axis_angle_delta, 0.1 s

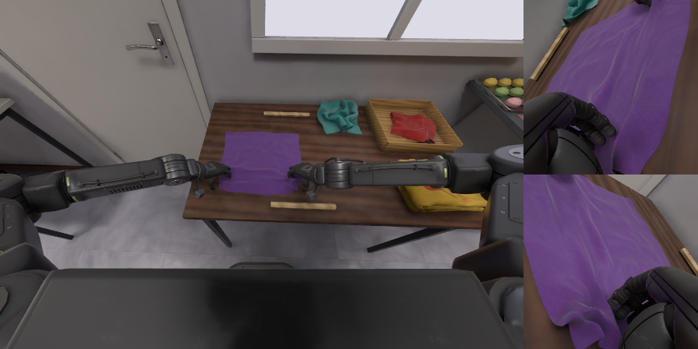R 435 -129 775, 2 2 -100, 81 59 2, 57, tips 13 4 105, 18 74 105, 3 74 105, -10 74 102, -23 73 92. L 438 151 774, 1 -1 -100, -71 70 -2, 56, tips 13 -5 104, 18 -74 105, 3 -73 105, -11 -74 102, -22 -73 92. Base. Head 0 58. Camera 122 0 1334, 53 0 -85, 0 -100 0

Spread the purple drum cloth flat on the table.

right position: 0.1 -0.1 2.2; rotation: -0.48 0.50 -0.72 2.1; gripper: 5.8; thumb: 0.0 0.1 0.0; index: 0.0 0.1 0.0; middle: 0.0 0.0 0.0; little: 0.0 0.3 -0.1
left position: 0.2 0.2 2.3; rotation: 0.23 0.26 0.94 2.1; gripper: 5.8; thumb: 0.0 0.1 0.0; index: 0.0 0.0 0.0; middle: 0.0 0.0 0.0; little: -0.1 -0.3 -0.1
base: 0.0 0.0 0.0
head: 0.1 -0.1
